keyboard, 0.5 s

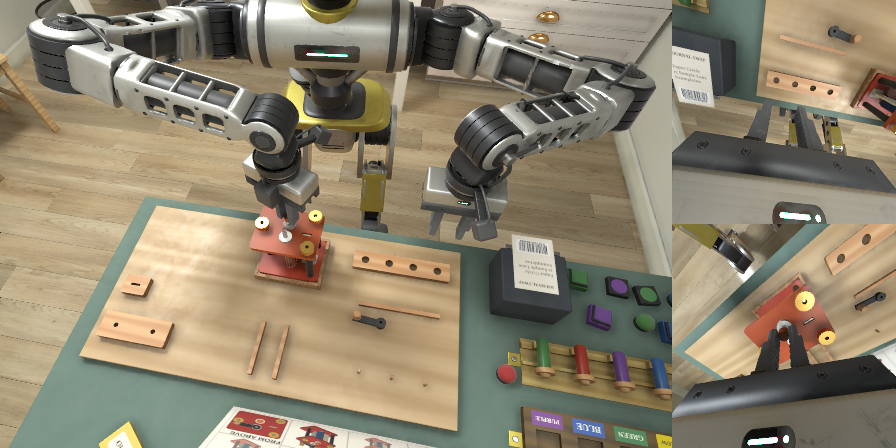R -85 576 387, 0 100 0, 83 0 -55, 14. L 181 558 345, 0 100 0, -98 0 19, 32. Base. Camera 742, 0 84 54, 100 0 0

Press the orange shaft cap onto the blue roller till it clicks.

R> f9 x14
